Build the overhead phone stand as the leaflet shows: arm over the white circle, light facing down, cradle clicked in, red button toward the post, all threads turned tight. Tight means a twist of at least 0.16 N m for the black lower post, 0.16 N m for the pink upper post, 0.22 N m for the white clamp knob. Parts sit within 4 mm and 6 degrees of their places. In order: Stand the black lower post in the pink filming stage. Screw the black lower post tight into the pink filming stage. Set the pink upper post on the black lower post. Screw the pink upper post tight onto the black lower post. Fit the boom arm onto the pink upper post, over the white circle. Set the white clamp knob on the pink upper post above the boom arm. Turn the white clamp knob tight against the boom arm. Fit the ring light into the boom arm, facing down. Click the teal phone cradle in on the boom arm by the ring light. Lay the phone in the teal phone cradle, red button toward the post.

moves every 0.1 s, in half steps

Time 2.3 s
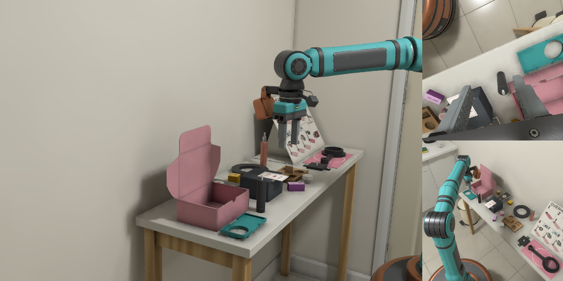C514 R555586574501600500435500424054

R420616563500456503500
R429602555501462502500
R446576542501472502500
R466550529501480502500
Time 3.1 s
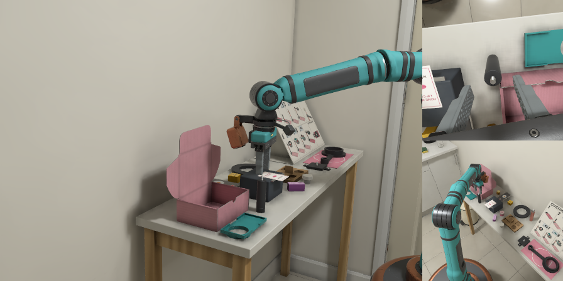C514 R541607585500600500458500409054

hold
hold
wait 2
R506494499
hold
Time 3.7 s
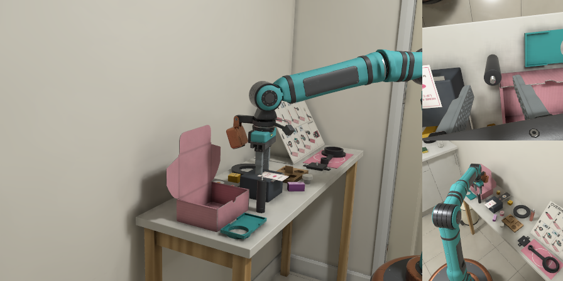C514 R541607585500600500459500409054

hold
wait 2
R502506499
R502516499
R502534499
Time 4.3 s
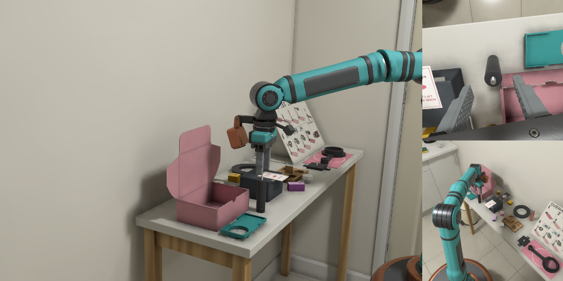C514 R541607585500600500459500409054

R500550500
R502558499
R500560500
R502550499
